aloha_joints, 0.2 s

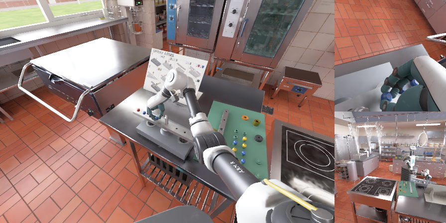R joints 48 10 61 -138 104 108, 557 -121 113, -5 -4 -100, 21 98 -5, 9, tips 15 35 124, 24 58 125, 5 59 125, -10 41 57, -22 41 51. Torso joints 435. Base. Head -17 44. Camera 72 -28 622, 69 -21 -69, -29 -96 0
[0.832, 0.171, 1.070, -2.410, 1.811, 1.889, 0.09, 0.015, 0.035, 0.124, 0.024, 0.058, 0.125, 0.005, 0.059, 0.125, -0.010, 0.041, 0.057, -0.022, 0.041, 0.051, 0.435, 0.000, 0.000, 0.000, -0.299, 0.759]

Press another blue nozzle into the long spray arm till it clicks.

[0.823, 0.171, 1.061, -2.413, 1.798, 1.879, 0.00, 0.017, 0.056, 0.116, 0.022, 0.047, 0.121, 0.005, 0.048, 0.120, -0.010, 0.043, 0.056, -0.021, 0.041, 0.051, 0.435, 0.000, 0.000, 0.000, -0.298, 0.758]
